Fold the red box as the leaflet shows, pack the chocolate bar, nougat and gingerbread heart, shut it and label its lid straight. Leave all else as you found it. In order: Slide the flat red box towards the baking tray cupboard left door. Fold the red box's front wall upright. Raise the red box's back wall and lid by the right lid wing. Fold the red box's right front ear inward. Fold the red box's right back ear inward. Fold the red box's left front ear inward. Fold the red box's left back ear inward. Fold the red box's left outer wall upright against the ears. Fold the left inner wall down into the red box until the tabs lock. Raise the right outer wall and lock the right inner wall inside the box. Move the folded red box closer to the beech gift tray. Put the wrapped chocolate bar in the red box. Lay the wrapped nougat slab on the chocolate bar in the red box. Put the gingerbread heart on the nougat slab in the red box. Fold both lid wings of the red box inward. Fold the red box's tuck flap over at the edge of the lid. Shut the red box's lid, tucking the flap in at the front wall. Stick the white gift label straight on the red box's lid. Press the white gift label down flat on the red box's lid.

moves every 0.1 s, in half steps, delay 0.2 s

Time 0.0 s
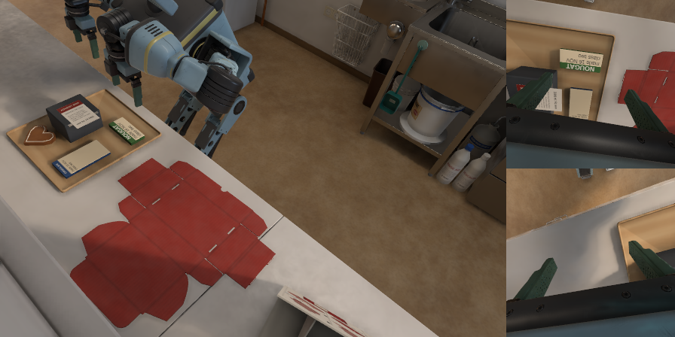C549 R379690535499600500568501427110e330650591 L431681465501600500569500427110e498643434

hold
R500502500 L500502500
Re500496500 Le500496500
Re500492502 Le502490500
Re500486504 Le504484500
R500504500e498484504 Le504482498
Re498482504 L500504500e504478498
Re500478504 Le504474500
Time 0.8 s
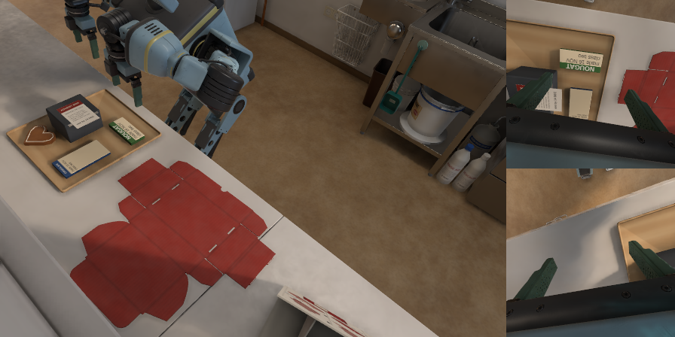C549 R379690535499600500568501427110e330647592 L431681465500600500569500427110e498640434

Re500478506 Le504472500
Re502476506 Le504470502
Re502476506 L500500500e504472502
R500500502e504478506 Le504474502
Re504478506 Le504476504
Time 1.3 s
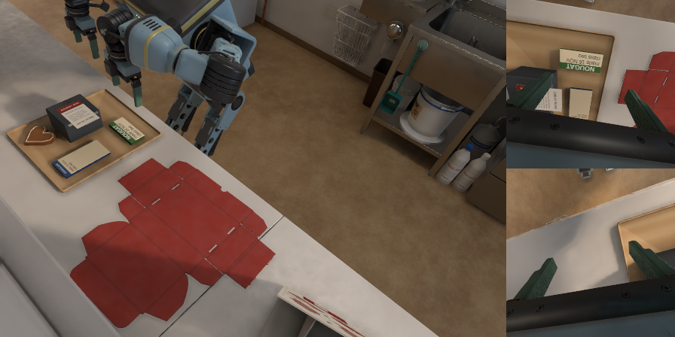C549 R379690535499600500568501427110e330642593 L431681465501600500569499427110e499634434

R500500500e504482504 L500500500e502480504
R500498500e502490502 L500498500e502486502
Re502492502
hold
hold
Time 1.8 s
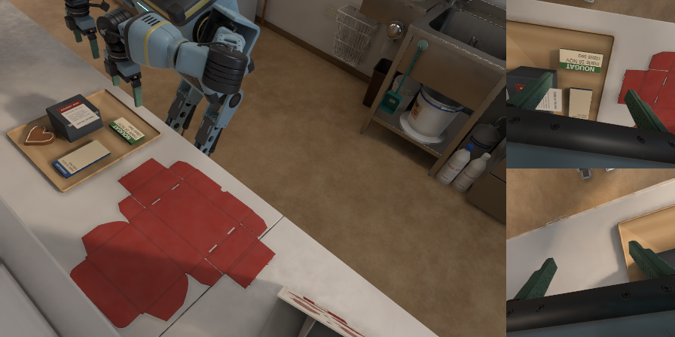C549 R379690535499600500568501427110e331637594 L431681465501600500569500427110e500627435

R500498500
hold
hold
B500501500
B499502500
B499505500
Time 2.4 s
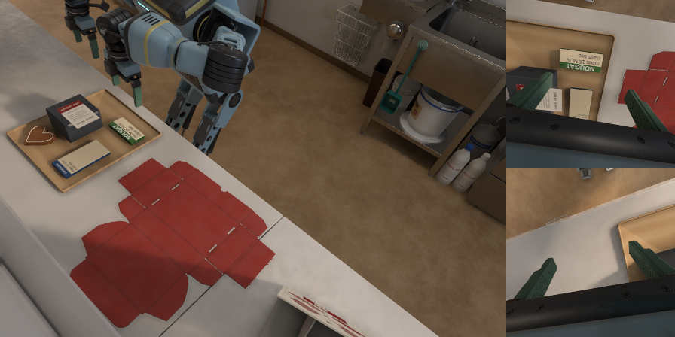C549 R379690535500600500568500427110e331637594 L431681465501600500569500427110e500628434

B498508501
B498510501
B497512501
B496514501
B496516502
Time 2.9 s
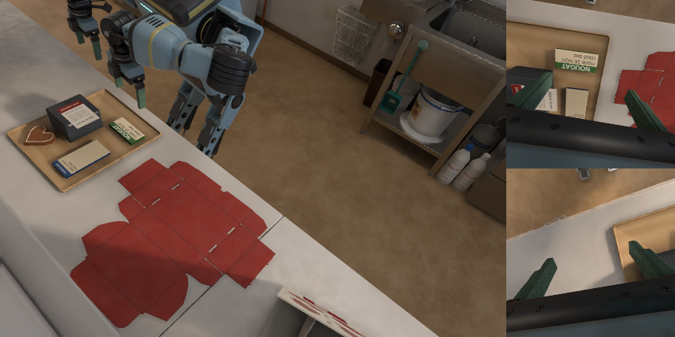C549 R383690532500600500568500427110e335637591 L435681463501600500569500427110e504628432

B496519502
B495521502
B494523502
B494524502
B493526502
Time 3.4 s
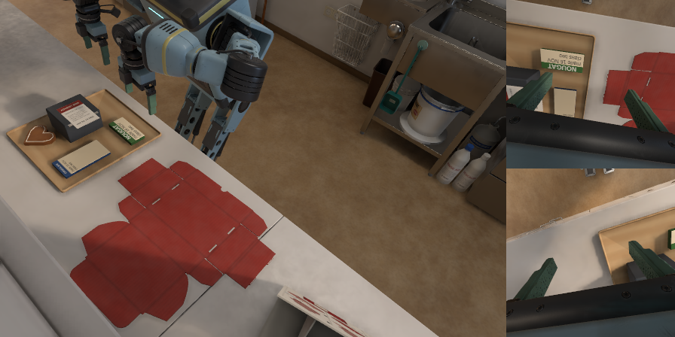C549 R392690526500600500569500427110e343637584 L444681457501600500569500428110e514628427

B493528503
B493530503
B492532503
B492534503
B491535503
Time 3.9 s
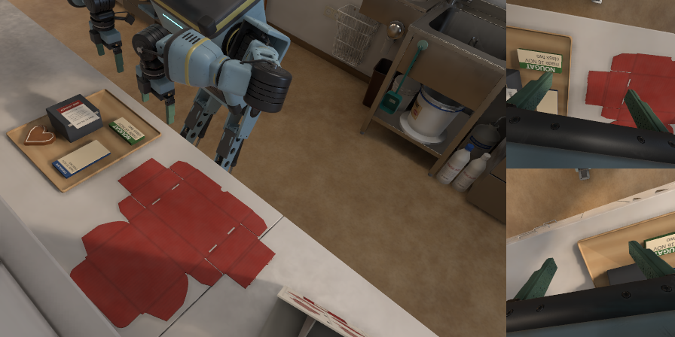C549 R406690516500600500569500428110e357637575 L459681448501600500570500429110e529628419

B491535503
B491537504
B491538504
B490539504
B490539503
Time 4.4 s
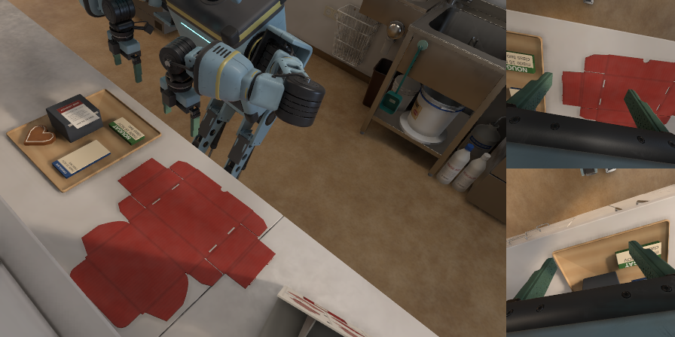C549 R422690506500600500570500429110e370637565 L475681439501600500571500429110e544628411

B490539503
B490540504
B490540504
B490541504
B490541504
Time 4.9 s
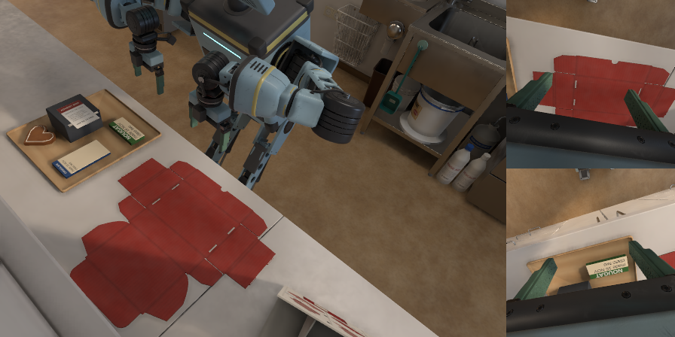C549 R441690494500600500571500430110e388637552 L496681427501600500572500430110e564628400

B490541504
B490541504
B490540504
B491539503
B491538503
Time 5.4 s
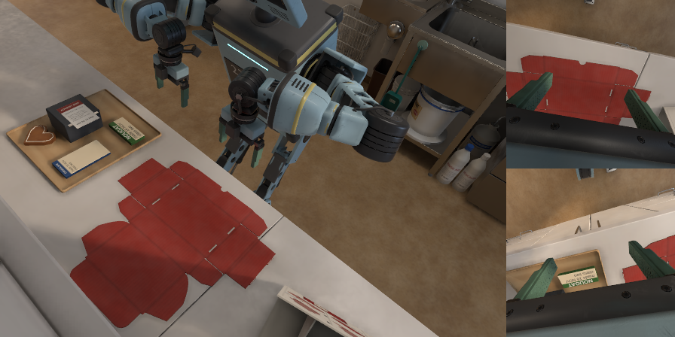C549 R462690481499600500572501431110e408637538 L517681415501600500573500431110e586628389

B491538503
B490537504
B491536504
B491535503
B492534503
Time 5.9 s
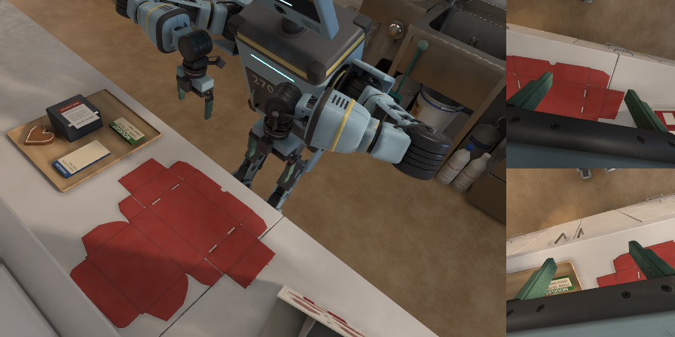C549 R482690469499600500573501432110e429637524 L539681403501600500574500432110e610628377

B492533503
B492531503
B493529503
B493528503
B494526502
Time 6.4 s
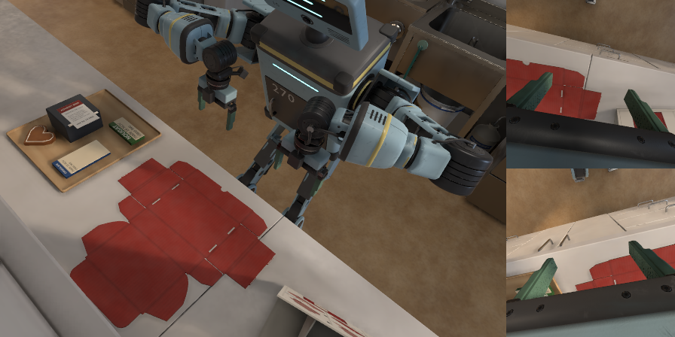C549 R499690459499600500574501433110e445637514 L555681394501600500575500433110e627628369

B494523502
B495521502
B495520502
B496518502
B496515501
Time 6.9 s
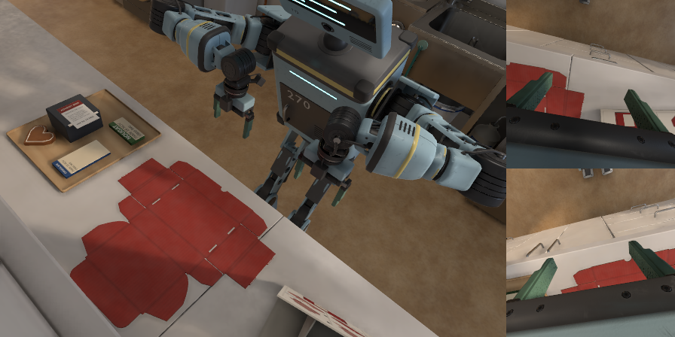C549 R510690453499600500575501433110e456637507 L567681388501600500575500434110e639628364

L500500500 B497513501
B497511501
B498509501
B498506501
B499504500
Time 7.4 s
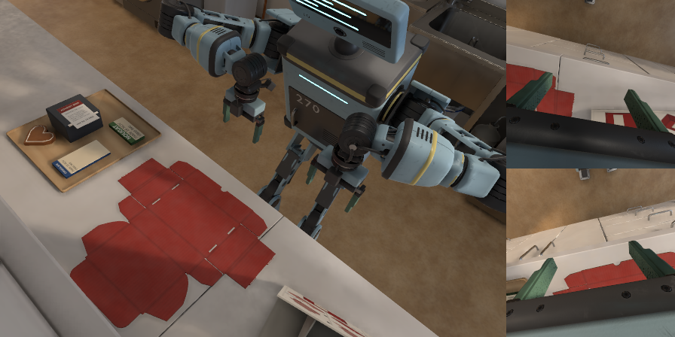C549 R516690449499600500575501434110e462637503 L574681385501600500575500434110e646628361

hold
hold
hold
R516498501499510486500 L504506496498504500500
R534494504501524472500 L510512494496508500496
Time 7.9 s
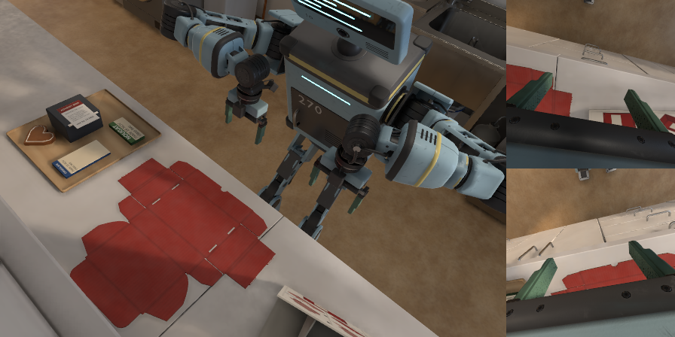C549 R517690448499600500575501434110e463637503 L575681384501600500575500434110e647628360

R552484503500538456500 L513520489492510498500
R562474499501550442496 L517524485490514499500
R564460493505556436500e486528549 L517526483490516499497
R559448487507556436500e490524547 L517524485490516501495
R551436479509556435500e490524549 L517524487490516501500
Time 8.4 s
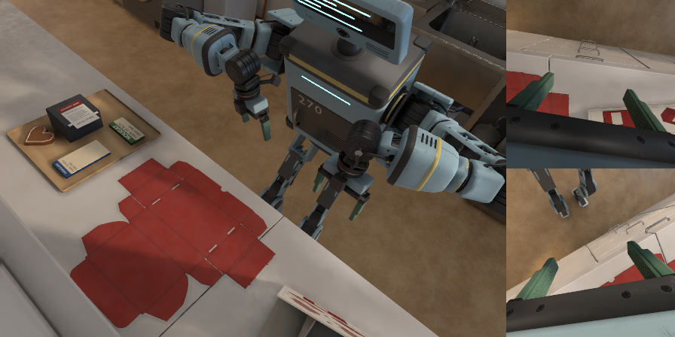C549 R531684448540591494540476412106e461643511 L579686381501600493568494427103e650630360

R541430474513556433497e494522544 L515522487490516499497
R526422469515556433500 L513522487490516497500
R512418465515556433500 L511520487490518499500
R500414460517556431500 L509520490490518499500
R488410457521554431496 L507518490488516499495
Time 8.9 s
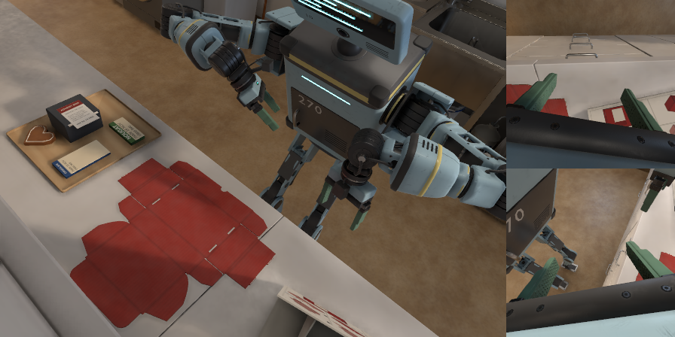C549 R540665441577556470475483405103e459649522 L583692378500599484555487418098e654633360

R472412453521550431500 L505516490488516499500
R458416452520550429500 L501516490490518499497
R444420453522550427500 L498514492490518497500
R432424453522546427497 L496512492488518497500
R422432456522544427500 L494512492488520499500
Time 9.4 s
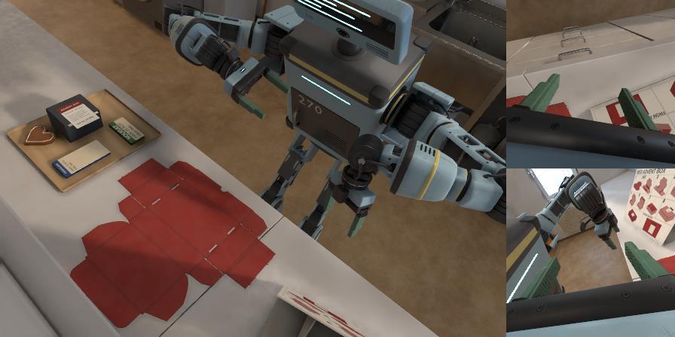C549 R532642429577513438437531429099e460652532 L584696375499597474541477412090e654635359

R414444456522544427500 L490512495488520499495
R404454459524542425500 L486512497488520499500
R398464463522540425497e505494512 L482510497488520497500e478492497
R394478467522540425500e505482518 L478510497490520497500
R386488470522542419500e505472516 L474508499490520499495
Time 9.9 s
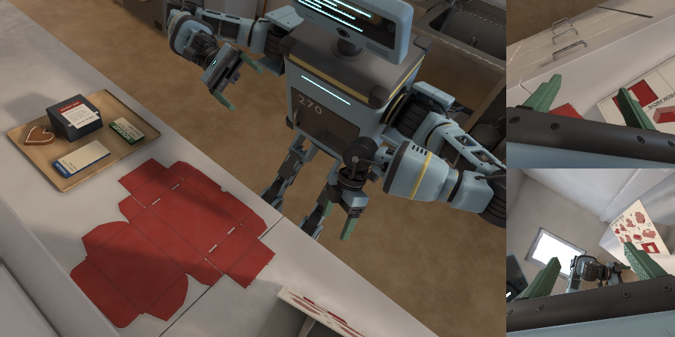C549 R511628418550488414453579461093e461651537 L581699374495594465526467409085e651636358

R376504470528544413500e505474512 L472508501488520499500
R387518478524540419496e502484506 L468508504488522499497
R401530483522536425500e502482498 L460506506488522501500
R409542487520534427500 L458508510490522501500
R431538491517528441500 L464504510492518500500
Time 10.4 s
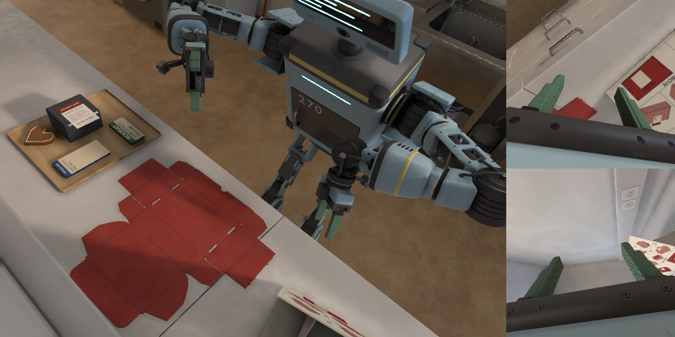C549 R480629411502489401517598489089e462646540 L572702374489589456505456410077e641635358

R456532496512520459500 L474502507494512500500
R478516497507512478500 L486502505496506500500
R492506498
hold
hold
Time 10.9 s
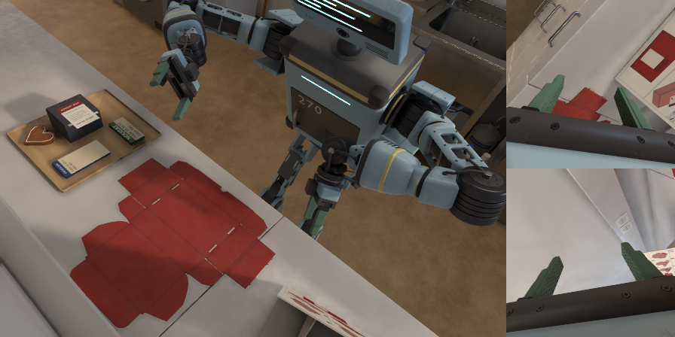C549 R469636410484501401547588493089e461645538 L566702376484587453496452413077e634634358

R488514501505508486500 L490500504498506500497
R472530499510516467497 L476502509496512500495
R460552500516524451500 L461504516492516500500
R454572502521532437500 L449506523490520501500
R460584508525536433500e497488478 L443506529490524501500e440492511
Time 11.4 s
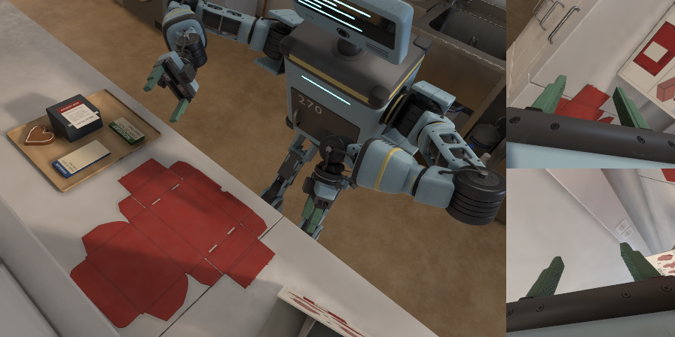C549 R464642410475512404564576493086e461645537 L562703377481585451490449415072e629634358

R475588511527536435496 L440504535490526502495
R489586517529536438500 L438504541490524502500
R501588520531536440500 L438504545492524502497
R513586525533536442500 L436504551492524504500
R524584531535536444497e498490464 L435502555492524504500e429502530
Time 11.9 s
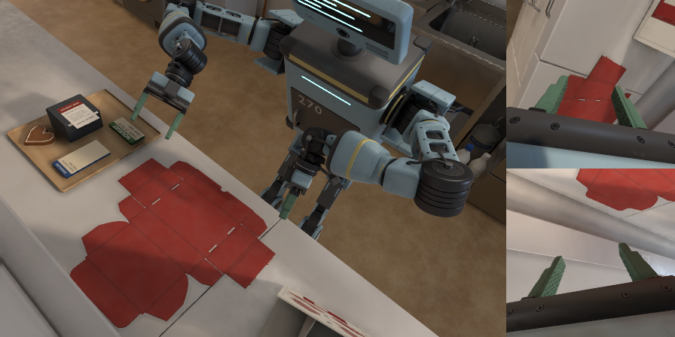C549 R458665413465553423593530479082e460643530 L546704387469580449472441424064e612634362

R536576536537534448500e500486462 L435500561492524506500e430494536
R544568540540534452500e500492462 L437498567492524506495
R552560543544534456500e502492454 L440498575494524506500
R557554549546530462497e502494458 L440498579494522506497
R561540553548528466500e504490456 L442494581494522508500
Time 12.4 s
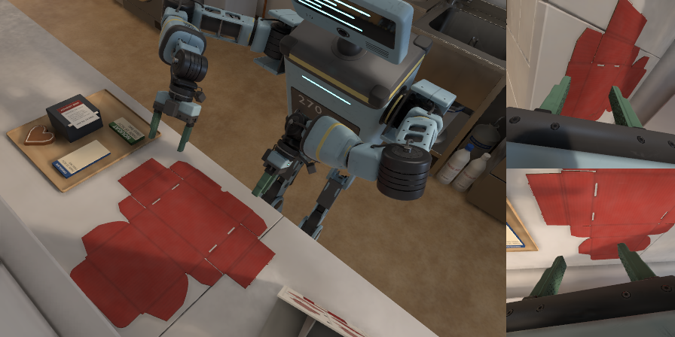C549 R468685423480589458588498453079e460641520 L528704404454575452460435436059e593634371

R561530555549526470500e504492460 L448492583496522508500
R550516546541520476500e504494466 L460490572496518506500
R538506532529512485500e505494474 L473492551498512506500
R519504517518506493500 L487498527
R506500506 L496498508500502500500
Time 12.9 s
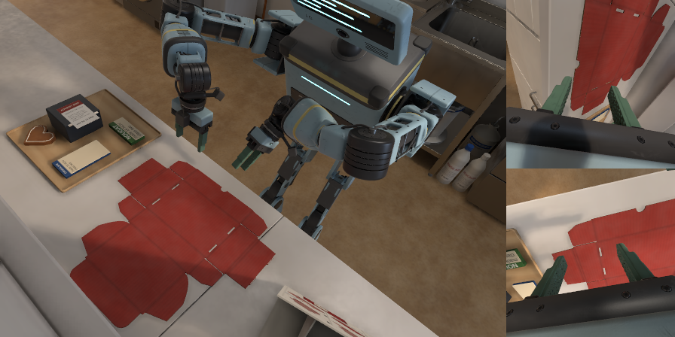C549 R482692435499600497576499435076e461639510 L516703423442570458454430446056e579635383

hold
hold
R503510480498500500500 L514512499492500508500
R508522456496500502500 L530526498483500515500
R516536425494498504500 L552546497471502525500
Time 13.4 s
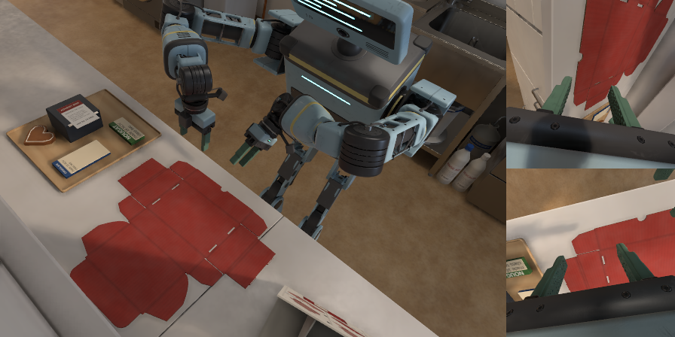C549 R483693434500600500576500434076e462639508 L516703424440568457455427448056e578635384

R521544401492498506500 L566558499464502532500
R524552387492498506500e531518400 L556566499467502530500
R522552387490498506500e537518404 L532560494479500521500
R524552385490496506500 L512550491489500511500
R522554389490498506500 L500536492e498538502
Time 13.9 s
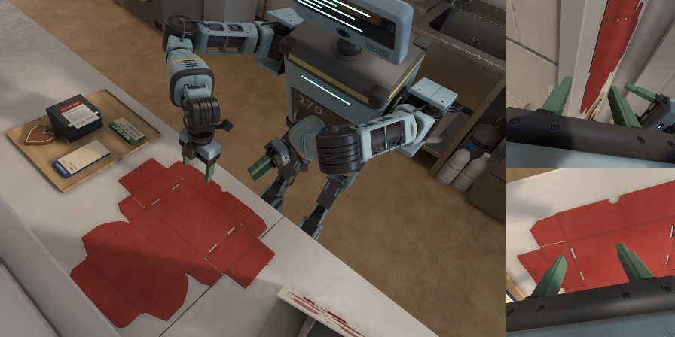C549 R488704409495600494577500436076e468644485 L529718423427539444474408470056e567649394

R516560411492498506500 L498520494e504522492
R505564440
R500558468
R497540486
R498526496
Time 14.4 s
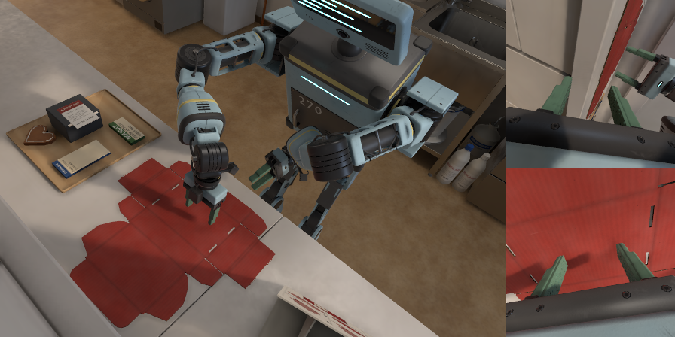C549 R491720389492599490577500437076e478654468 L529723422426537443475407472056e567654394

R500516500
hold
hold
hold
R498514500
L498500498
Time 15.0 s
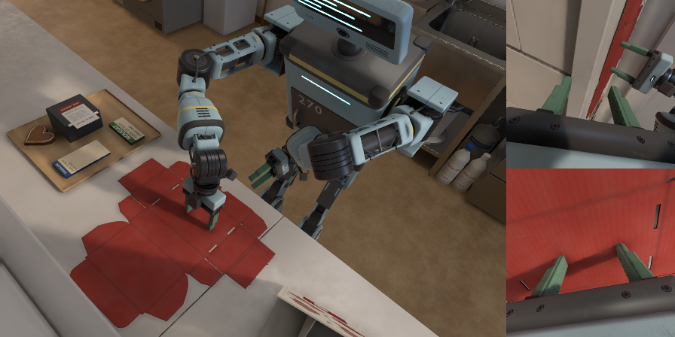C549 R491722388492599489577499437076e479655468 L529723422426537443475407472056e567654394

L498500496
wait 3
R500514502
R504514506
R519514521
R534514540502502502500e487492517
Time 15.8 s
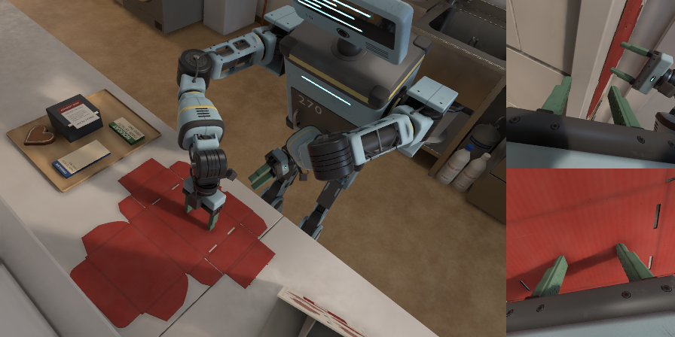C549 R491722388492599488577499437076e478655468 L529723422426537443475407472056e567654394

R545514554e483490523
R549514558e481494527
R551514562504500500500e485496521
R551514562504502500500
R549514560
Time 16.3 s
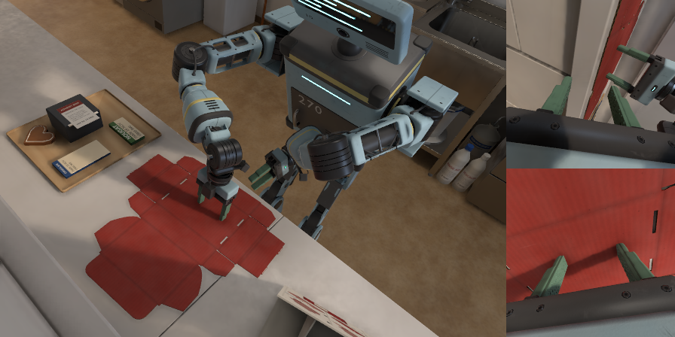C549 R500722398491599487576499436076e475653473 L529723422426537444475407472056e567654394

R551514562504502500500
R549514560
R549514558e496498506
R538512546
R526512533504502500500 L500500500
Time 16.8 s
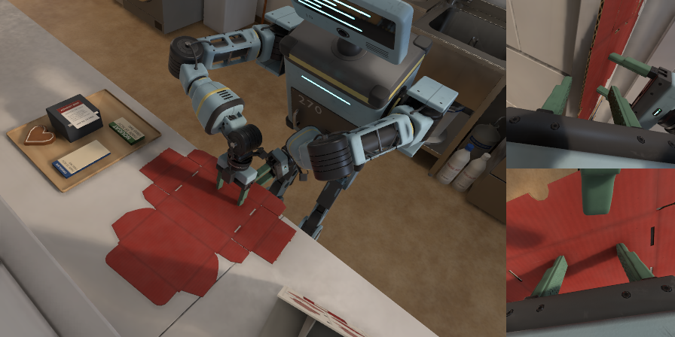C549 R514722414490599487575499434076e471651478 L529723422426537443475407472056e567654394

R513512519
hold
hold
hold
L501498512500486500489
R502508508 L501494522500476500474
